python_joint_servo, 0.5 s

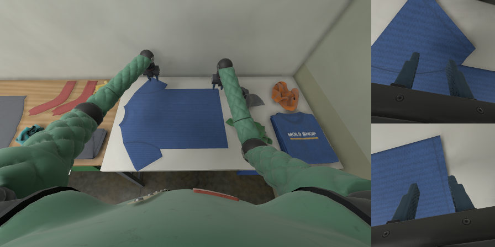R joints 30 9 -14 77 12 -94 12, 900 -225 906, 17 0 -99, 0 -100 0, 47. L joints 49 21 -48 59 42 -78 24, 988 236 902, 17 0 -99, 0 -100 0, 44. Torso joints 931. Base. Head 0 58. Camera 137 1 1674, 52 0 -85, 0 -100 0
right.servo_j([0.523, 0.151, -0.242, 1.337, 0.218, -1.642, 0.201])
right.gripper.move(0.047)
left.servo_j([0.853, 0.368, -0.830, 1.023, 0.725, -1.369, 0.418])
left.gripper.move(0.044)
torso.move(0.931)
base.move(0.000, 0.000, 0.000)
head.move(0.001, 1.013)

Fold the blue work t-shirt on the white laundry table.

right.servo_j([0.553, 0.140, -0.247, 1.252, 0.212, -1.580, 0.190])
right.gripper.move(0.044)
left.servo_j([0.863, 0.339, -0.832, 0.961, 0.718, -1.336, 0.401])
head.move(0.002, 1.013)
